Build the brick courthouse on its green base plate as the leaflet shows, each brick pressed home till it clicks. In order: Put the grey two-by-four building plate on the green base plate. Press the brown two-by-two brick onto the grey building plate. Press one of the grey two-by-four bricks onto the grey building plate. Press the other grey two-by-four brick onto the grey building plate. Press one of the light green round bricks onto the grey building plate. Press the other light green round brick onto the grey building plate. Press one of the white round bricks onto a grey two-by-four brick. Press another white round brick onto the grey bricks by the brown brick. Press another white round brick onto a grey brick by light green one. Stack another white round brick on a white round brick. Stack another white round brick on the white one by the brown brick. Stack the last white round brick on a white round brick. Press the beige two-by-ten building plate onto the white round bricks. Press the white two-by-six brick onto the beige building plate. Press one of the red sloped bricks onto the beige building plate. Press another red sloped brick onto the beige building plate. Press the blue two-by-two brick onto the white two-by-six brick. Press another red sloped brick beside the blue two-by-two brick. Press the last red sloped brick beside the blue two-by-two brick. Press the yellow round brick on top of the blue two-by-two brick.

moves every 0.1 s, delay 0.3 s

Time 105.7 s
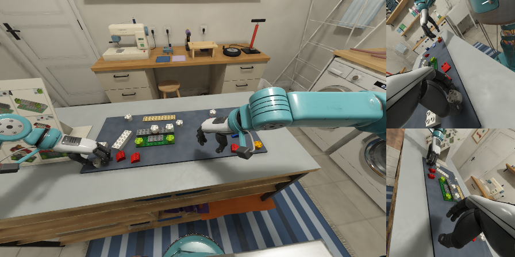C547 R513589314500600500422500562043t515518624i523576626m506575625e605542295 L411607309500600500404500471030t515476624i524432625m506431625e368560237 E493547

L501496502500499500500t502485496i499507498m500505497
L503488505500497500500t502476493i499511497m500508496
L509483511500493500500
L516483518500487500500i498512497m499510497
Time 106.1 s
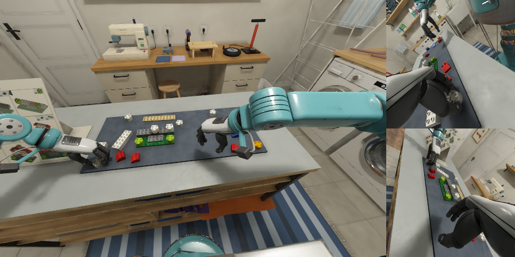C547 R513589314500600500422500562043t515518624i523576626m506575625e605542295 L411607309500600500404500471027t515476624i523434625m506434625e368560237 E493547

L521486524500482500500t502478493
L523488526500480500500t502477493m499511496
L523490526500480500500i498512496
L523491526500481500500t503475492i498513496
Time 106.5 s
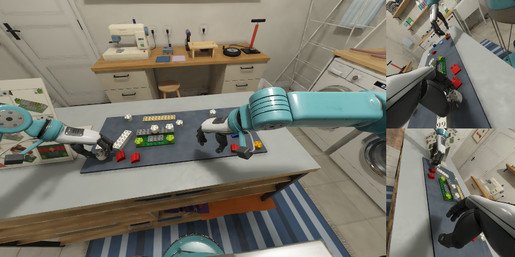C547 R513589314500600500422500562043t515518624i523576626m506575625e605542295 L416601314500600500409500458024t515473624i524434625m506434625e368560240 E493547

L523493526501481500500
L523494526501480500500
L523495526500480499500
L523495526500480499500
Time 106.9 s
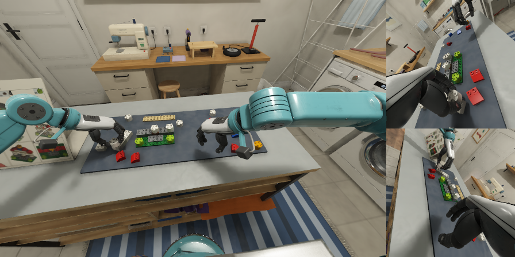C547 R513589314500600500422500563043t515518624i523576626m506575625e605542295 L425597325499600499424499435024t515473624i523435625m506435625e372563249 E493547

L522498525501481500500
L521502524501482500500
L517506519501486500500
L510510511500492500500
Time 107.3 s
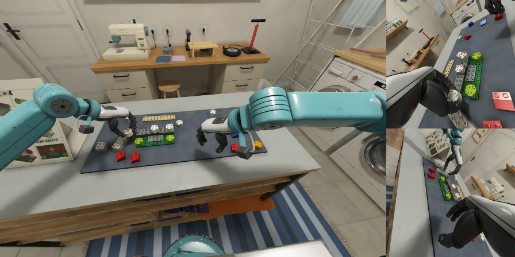C547 R513589314500600500422500563043t515518624i523576626m506575625e605542295 L435595336500600499446499416024t515473624i523435625m505435625e379565260 E493547

L504510504500497500500
hold
hold
hold
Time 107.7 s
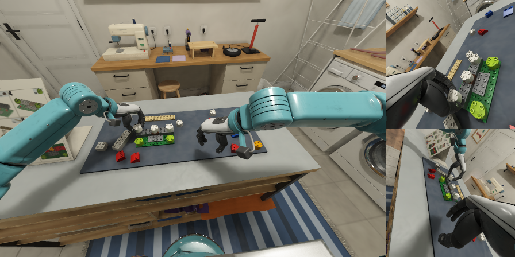C547 R513589314500600500422500562043t515518624i523576626m506575625e605542295 L441597343500600499461499408024t515473624i523435625m506435625e386568267 E493547

L500503501501500501500
L501506501
L501506500e499499499
L500503499
L500501499
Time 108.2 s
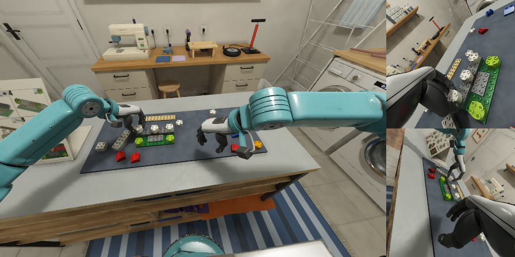C547 R513589314500600500422500562043t515518624i523576626m506575625e605542295 L441599343500600500461500408024t515473624i523435625m506435625e386569267 E493547

L501501500
hold
L500502501
L499503501t502475492
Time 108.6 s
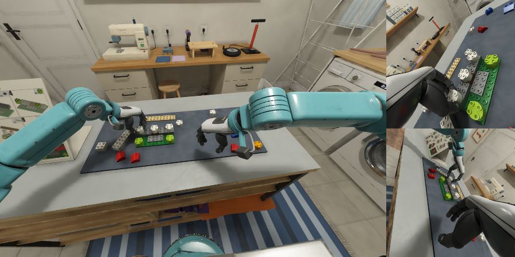C547 R513589314500600500422500563043t515518624i523576626m506575625e605542295 L441600343499600500461500408024t515473624i523434625m506435625e386569267 E493547

L500504500
L500509500
R500500501 L499514499
L499513499
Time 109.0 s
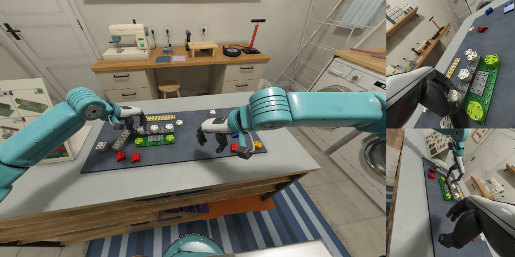C547 R513589314500600500422500563043t515518624i523576626m506575625e605542295 L441600344500600500461500408024t515473624i523435625m505435625e386569267 E493547

hold
hold
L500512499500500504500
L501512499500500506500
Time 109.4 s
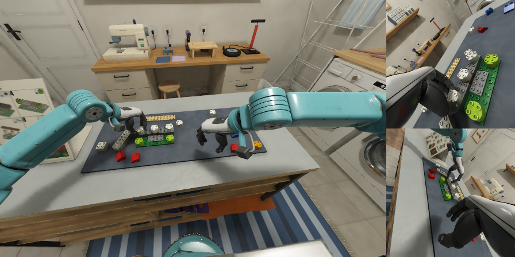C547 R513589314500600501422500562043t515518624i523576626m506575625e605542295 L441601344500600502461502408024t514474624i523435625m505435625e386570267 E493547

L499512500497500499500
L496511501494500491500
L497507500497500495500
L500502499501500503500t502480494i499509497m500508497
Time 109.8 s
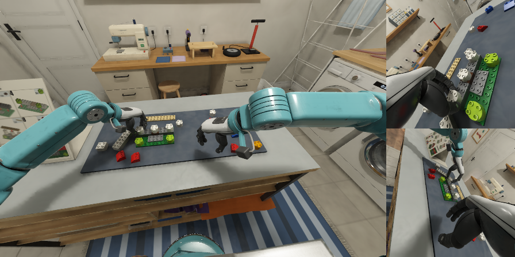C547 R513589314500600500422500563043t515518624i523576626m506575625e605542295 L441601344497600504462502408024t514474624i523435625m505435625e386570267 E493547

L501501499502500506500t501493499i500503499m500503499
L500501500t500501500i499500500m500500499
L500500500t500502500i500499500m500499500
L500498500t500502500i500498500m500499500
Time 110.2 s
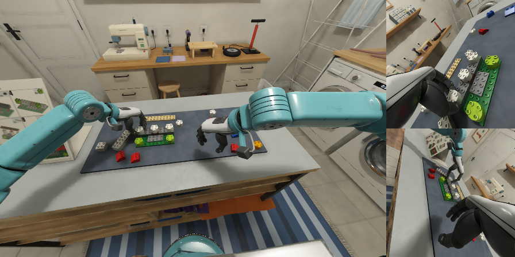C547 R513589314500600500422500562043t515518624i523576626m506575625e605542295 L441601343502600502462502408024t514474624i523435625m505435625e385570266 E493547

L499491500t500502500i500498500m500498500
L498483503t500503500i500498500m500497500
L490481511500501500500t500507500i500492500m500492500
L482484521499503500500i500492500m501492500
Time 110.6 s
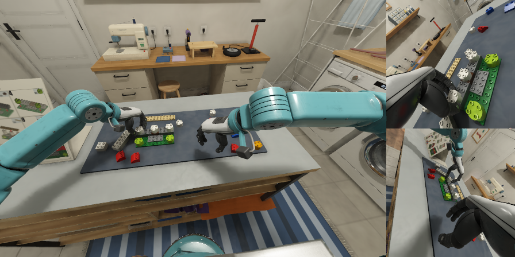C547 R513589314500600500422500562043t515518624i523576626m506575625e605542295 L441601343500600502462502408028t514476624i524433625m505433625e386570266 E493547

L473491530499504500500t501505500i500493500m501493500
L467499536499504500500t501502500
L466506537500504500500
L468509535500504500500
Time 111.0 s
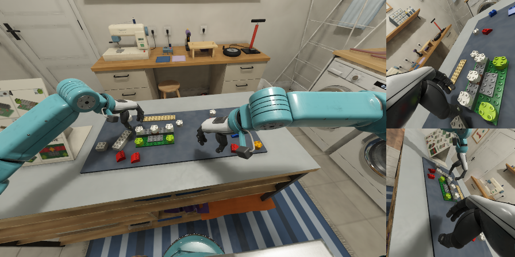C547 R513589314500600500422500563043t515518624i523576626m506575625e605542295 L437594348500600502460501408041t514482624i524426625m506426625e386566269 E493547

L474510529500503500500
L480510522
L487510515500501501500
L491509509
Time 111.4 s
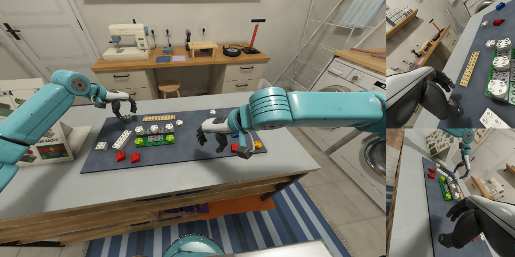C547 R513589314500600500422500563043t515518624i523576626m506575625e605542295 L424595363500600500454500411046t515484624i524423625m506423625e391563275 E493547

L496506504
L499502501501500500500
hold
hold
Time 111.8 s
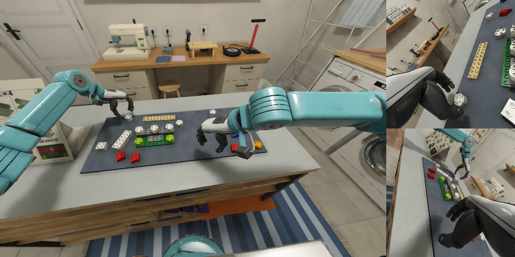C547 R513589314500600500422500562043t515518624i523576626m506575625e605542295 L417599370500600500453499412046t515484624i524423625m506423625e395561280 E493547

L501506501500501500500
L502512501500503500500t500496500i500502500m500502500
L502516501t500495500i500505500m500504500
L501516500t500494500m500504500
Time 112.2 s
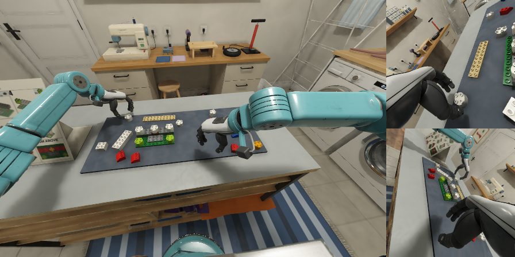C547 R513589314500600500422500562043t515518624i523576626m506575625e605542295 L417600370500600500453500412046t515484624i524423625m506423625e395562280 E493547

L500512500t500495500i500505500m500504500
L500506500t500496500i500505500m500504500
L500502500t500496500i500505500m500504500
Lt500496500i500505500m500504500
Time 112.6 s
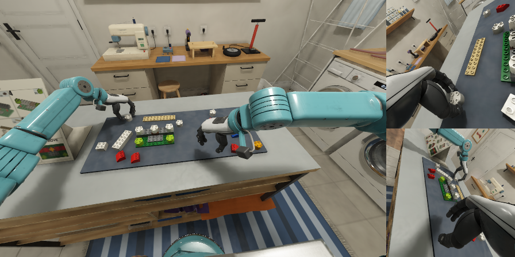C547 R513589314500600500422500563043t515518624i523576626m506575625e605542295 L418605370500600500450500413038t515479624i524427625m506426625e397564280 E493547

Lt500496500i500505500m500504500
Lt500501500i500499500m500504500
Li500499500m500504500
L502497498500501500500t501490498i499505499m500503499
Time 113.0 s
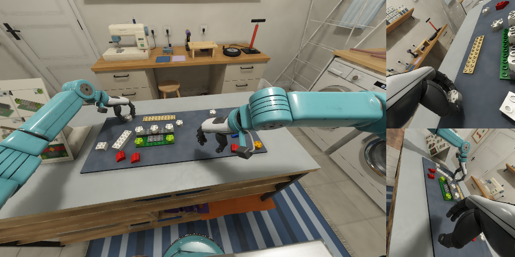C547 R513589314500600500422500562043t515518624i523576626m506575625e605542295 L418607370500600500450500413029t515475624i524432625m506431625e397564280 E493547

L505491494500503500500t502479494i499511497m500506497
L511486487500505500500t501482496i499509498m500504498
L517482480500508500500t501483495m500506497
L523480473499512500500t501482495i499510497m499507497e485497489
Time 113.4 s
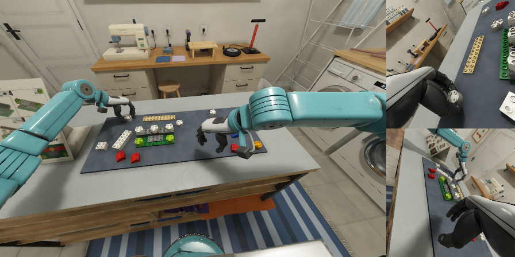C547 R513589314500600500422500562043t515518624i523576626m506575625e605542295 L418607370500600500450500414027t515475625i524433625m506434625e397564279 E493547

L527478468499514500500t502480494i498511497m499509497
L529478466499515499500t502478493i498513497m499510497
L530480465499515499500t503475492i498514496m500511496
L527485469499514500500
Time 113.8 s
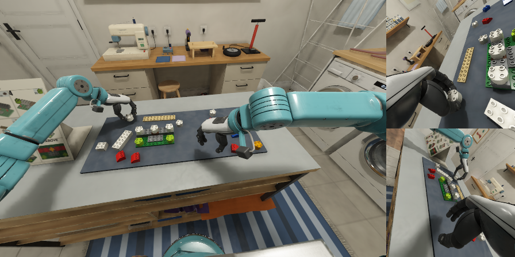C547 R513589314500600500422500562043t515518624i523576626m506575625e605542295 L425600362499600501440500420024t515473624i524433625m506433625e392564276 E493547

L522491474499511500500
L515499482499508499500
L508507491t503478493i498512496m500509497
L503509497t502481494i498510497m500508497
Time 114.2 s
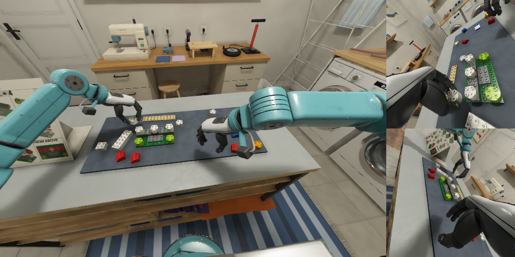C547 R513589314500600500422500562043t515518624i523576626m506575625e605542295 L436591348499600500425500434024t515472624i524434626m506433625e388563272 E493547

L501505499500501500500t502483495i498509497m500507498
hold
L500500500
hold
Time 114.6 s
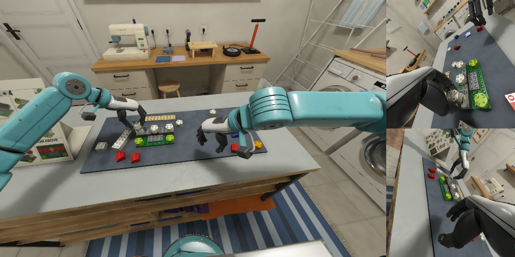C547 R513589314500600500422500563043t515518624i523576626m506575625e605542295 L441593343500600500421500439024t515473624i524434625m507433625e387565271 E493547

hold
L501503501500499500500
L501506501500498500500
L500506500500498500500
L499503499
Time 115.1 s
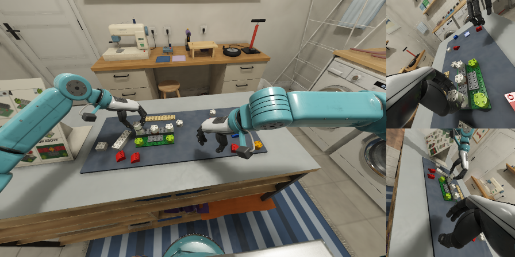C547 R513589314500600500422500562043t515518624i523576626m506575625e605542295 L441593343500600500420500440024t515473624i524434625m507433625e387565271 E493547

hold
L501501499
L501502500
L500502501
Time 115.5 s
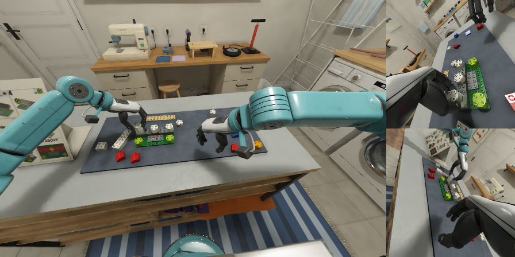C547 R513589314500600500422500562043t515518624i523576626m506575625e605542295 L441595343500600500421500438024t515473624i524434625m507433625e387566270 E493547

L500503501t504480494i498511497m499509496
L500504500t504478493i498512497m499510496
L499509500t504475492i498514496m499511496
L499513499t504475491
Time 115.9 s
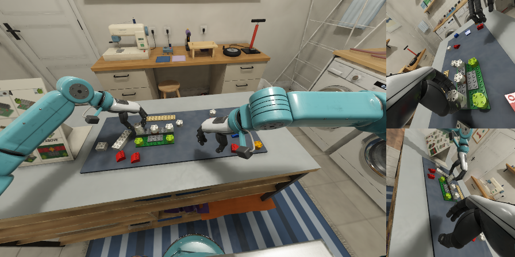C547 R513589314500600500422500562043t515518624i523576626m506575625e605542295 L441595343500600500422500438024t515473624i524434625m507433625e387566270 E493547

L499513500
Li498513496
hold
hold
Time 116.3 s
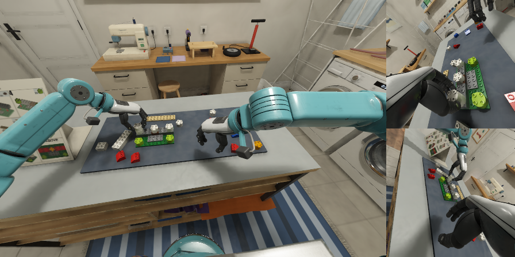C547 R513589314500600500422500562043t515518624i523576626m506575625e605542295 L441596343500600501422501438023t515473624i524434625m506434624e387567270 E493547

R492502513t500499501i500502500m501502500 L500510499502500503500
R483503526 L500510498504500505500
R475505536t500499500e474500518 L499510500497500499500
R473506540500501501500e471501518 L497509502490500493500
R472507542e469503517 L498506502494500496500
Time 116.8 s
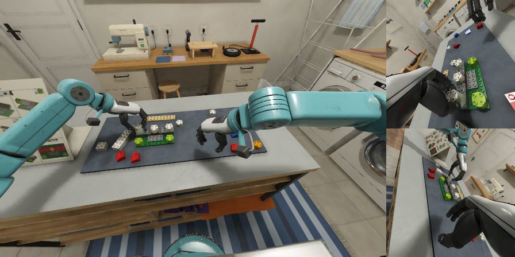C547 R512589316500600500422500563043t515517624i523576626m506576625e604542296 L441596344499600503422501438023t515473624i524435625m506434624e387567270 E493547

R472508543500501500500e467504516 L500503500501500502500t502481495i499509498m500507498
R471508542e465504515 L501502499503499503500t500493498i499503499m500502499
R472509542e464505513 L500501500t500501500i499500500m500499500
R473509540e464505511 Lt500501500i500499500m500499500
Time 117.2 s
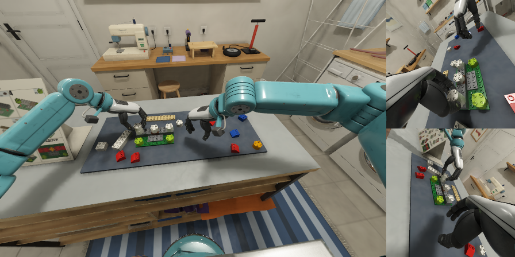C547 R501592331500600500422500563046t515517624i524577626m507577625e592543303 L441596344503600498421501438023t515473624i524435625m506434624e388567270 E493547

R475509538501501501500e463505509 L500499500t500502500i500498500m500498500
R479508531 L500490500t500502500i500498500m500498500
R484507523 L499479500501501500500t500505500i500494500m500494500
R490507515 L495468498t501506500i500493500m500494500
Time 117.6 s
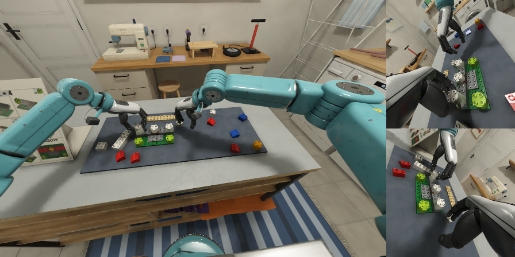C547 R490595348500600499423501563046t515516624i524577626m507577625e577544309 L441596343501600500422501438027t515475624i524433625m506433625e387567270 E493547

R494508510 L488461494500502500500
R497505506500501500500 L477460489499505500500
L465464484499508500500
L456472480500510500500m501499501
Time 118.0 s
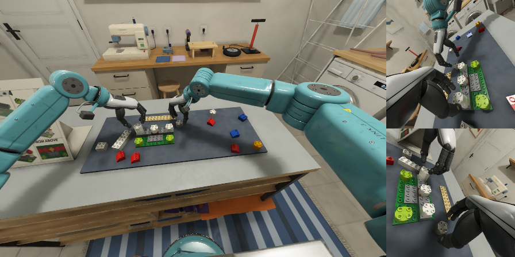C547 R483598358500600499423500564046t515516624i524577626m507577625e566547311 L440589343500600501421501438037t515479624i524427625m506427625e386564271 E493547

R500500500 L452479477500511500500e480485480
L451484476499511500500e481486479
L449487476499511501500
L449492476499512501500
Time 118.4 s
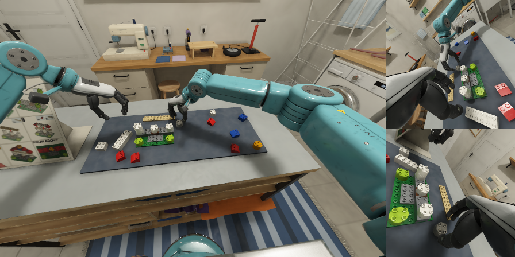C547 R482600360500600499424500564046t515516624i524577626m507577625e565547311 L429575338501600501417501445042t515482624i524425625m506425625e381557267 E493547

L451495477499511500500
L458501480499509500500
L468505485499507501500
L482505492499504501500
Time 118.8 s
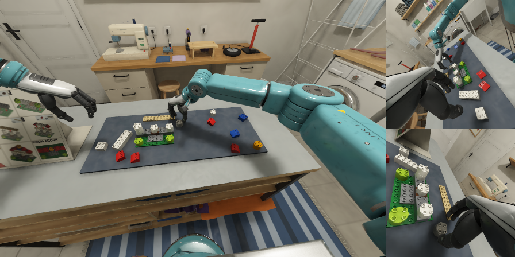C547 R482599360500600499424500565046t515516624i524577626m507577625e565547311 L408568328500600501409500459042t515482624i524425625m507424626e373551258 E493547

hold
hold
hold
L500501500
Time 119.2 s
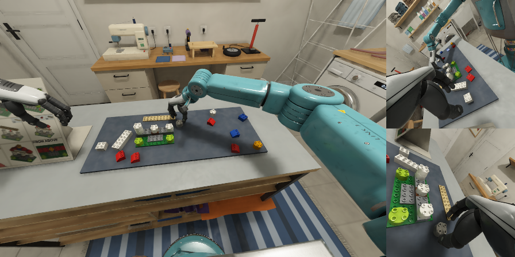C547 R482599360500600499424500565046t515516624i524577626m507577625e565547311 L392568320500600500404500470042t515482624i524425625m507424626e371550253 E493547

R500501500
R500506500501500500500
R500512499t500503500i500497500m500497500
R500516499i500498500m500499500
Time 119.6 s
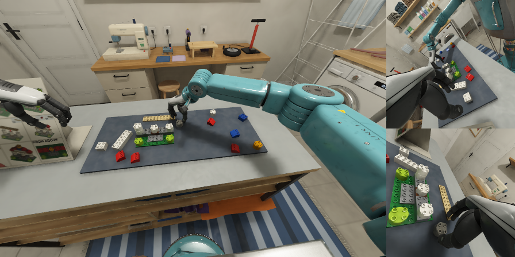C547 R482599360500600499424500565046t515516624i524577626m507577625e565547311 L392569320500600499404500471042t515482624i524425625m507424626e371550253 E493547

R500517500t501510499i500495499m499496499
R499512500t500504500i500495500m500496500
R500506500t500503500i500495500m500495500
Rt500502500i500496500m500496500
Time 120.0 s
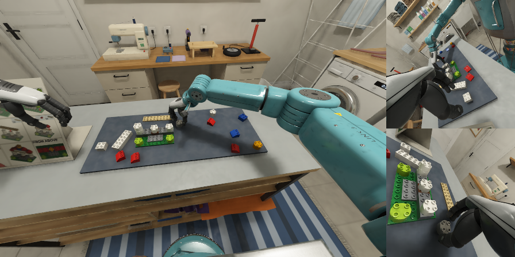C547 R482605360500600500424500565042t515519624i524575626m507576625e565549310 L392569320500600499404500471042t515482624i524425625m507424626e371550253 E493547

Rt500503500i500495500m500495500
Ri500495500m500496500
Rt500503500i500495500m500496500
Rt500499500i500499500m499500500
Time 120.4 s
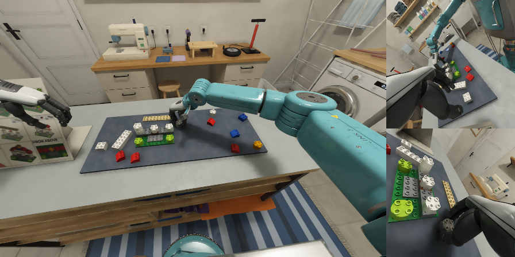C547 R482607360500600500424500564032t515523624i523570625m507571625e564551310 L392569320500600499404500471042t515482624i524425625m507424626e371550253 E493547

R500495500t501510498i500495499m500496499
R500487500t501520495i499491497m500492497
R498476499500499500500t502526492i498488496m500489496
R496466498t502524492i498488496e499480502
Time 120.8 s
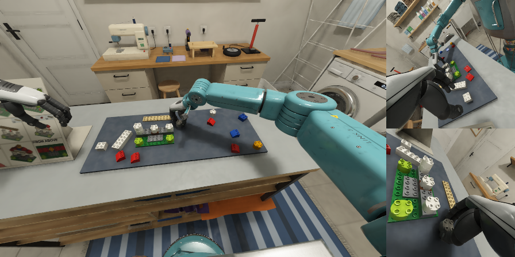C547 R482607360500600500424500565028t515524624i524567626m506568625e564551310 L392569320500600499404500471042t515482624i524425625m507424626e371550253 E493547

R487463493500496500500t503524492i498486496m499487495e493478502
R474467485500491500500 L500500500
R463479478500487499500
R457493475500485499500
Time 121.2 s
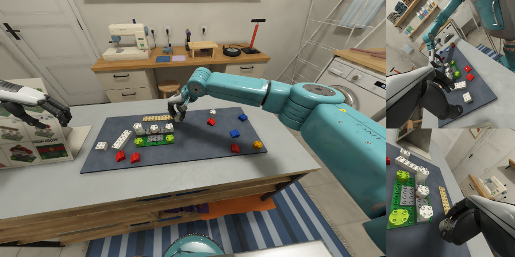C547 R481598359500600500423500564024t515527624i524566625m506567625e565547311 L392569320500600499404500471042t515482624i524425625m507424626e371550253 E493547

R460503477500487500500
R468508482500489501500
R478509487500492501500
R486511492500495500500
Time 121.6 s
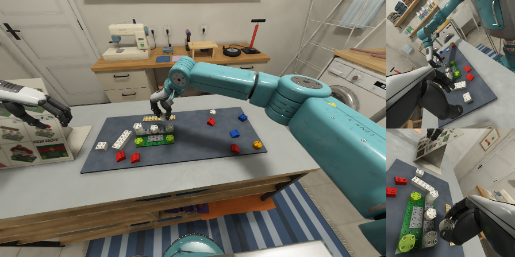C547 R468589352501600500414500550023t516527624i524565625m506566625e555542311 L392569320500600499404500471042t515482624i524425625m507424626e371550253 E493547

R492508496
R497504498500499500500
hold
hold
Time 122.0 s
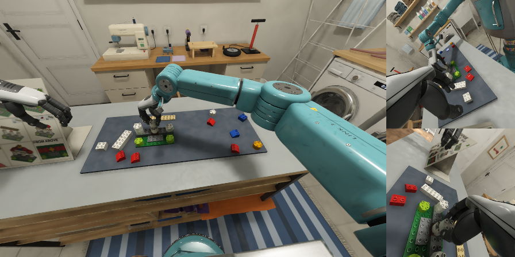C547 R457592346500600500408500539023t516527624i524565625m506566625e547545310 L392569320500600499404500471042t515482624i524425625m507424626e371550253 E493547

hold
R500504501500498500500
R500506501500497501500
R500505500
R501502499
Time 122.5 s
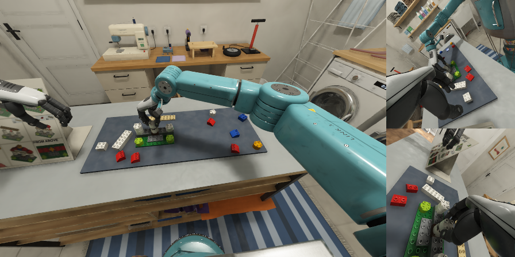C547 R456593345500600500408500538023t516527624i524565625m506566625e546546310 L392569320500600499404500471042t515482624i524425625m507424626e371550253 E493547

R501502500
R502502501
R501502501
R500502501
